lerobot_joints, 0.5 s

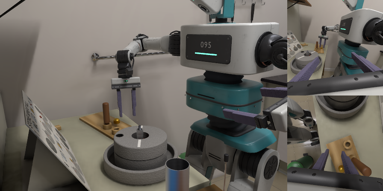R joints 96 96 -107 138 -95 74 -22, 287 -326 87, 7 15 -99, 90 -44 0, 49. L joints -12 51 26 115 -38 103 -51, 247 236 265, -25 -95 -17, -93 19 30, 128. Torso joints 385. Base. Camera 858 605 476, -56 -78 -27, -81 59 -3
{"right_j1.pos": 96.2, "right_j2.pos": 96.4, "right_j3.pos": -107.3, "right_j4.pos": 138.3, "right_j5.pos": -95.1, "right_j6.pos": 74.1, "right_j7.pos": -21.9, "right_grip.pos": 38, "left_j1.pos": -11.6, "left_j2.pos": 51.3, "left_j3.pos": 25.8, "left_j4.pos": 114.5, "left_j5.pos": -38.0, "left_j6.pos": 102.8, "left_j7.pos": -50.6, "left_grip.pos": 100, "t1.pos": 384.6, "forward.pos": 0.0, "left.pos": 0.0, "turn_left.pos": 0.0}

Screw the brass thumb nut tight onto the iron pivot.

{"right_j1.pos": 93.8, "right_j2.pos": 98.8, "right_j3.pos": -107.2, "right_j4.pos": 127.4, "right_j5.pos": -98.8, "right_j6.pos": 79.5, "right_j7.pos": -32.9, "right_grip.pos": 38, "left_j1.pos": -11.4, "left_j2.pos": 51.6, "left_j3.pos": 25.9, "left_j4.pos": 114.6, "left_j5.pos": -37.7, "left_j6.pos": 102.7, "left_j7.pos": -50.3, "left_grip.pos": 100, "t1.pos": 382.0, "forward.pos": 0.0, "left.pos": 0.0, "turn_left.pos": 0.0}
